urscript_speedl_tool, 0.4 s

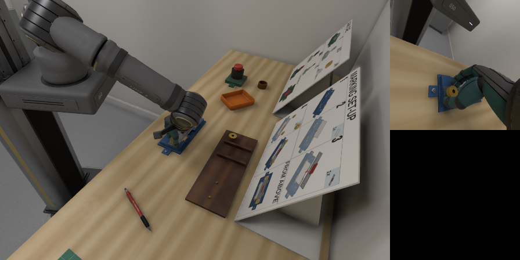R -47 505 516, 1 100 0, -37 0 93, 34, tips 13 16 104, 18 63 106, 4 63 106. Camera 539, 3 67 74, 100 -4 0

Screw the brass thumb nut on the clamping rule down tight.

speedl(in_tool([-0.003, -0.001, 0.000, 0.00, 0.01, -1.70]), a=5)
rq_move(190)
set_thumb([0.000, 0.016, 0.002])
set_index([0.000, -0.023, 0.000])
set_middle([0.000, -0.020, 0.000])
